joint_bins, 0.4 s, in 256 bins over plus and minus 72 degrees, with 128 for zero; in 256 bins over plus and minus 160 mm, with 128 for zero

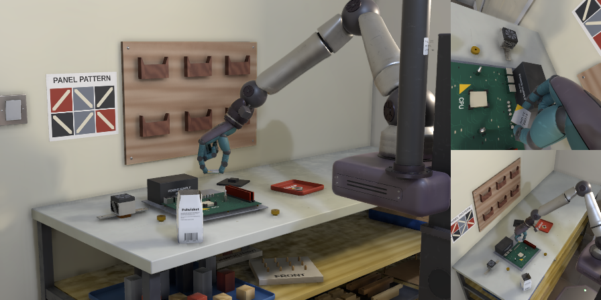R joints 22 51 47 96 -23 19 -32, 577 189 104, 0 -1 -100, 57 82 0, 17, tips 15 25 124, 16 68 125, 7 45 63, -10 42 56, -22 42 51. Torso joints 726. Base. Camera -819 1132 445, 81 -57 -17, -58 -82 0

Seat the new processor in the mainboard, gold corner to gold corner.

131 140 141 124 123 143 105 5 128 128 128 128 128 128 128 128 128 128 128 128 128 128 128 128 128 128 128
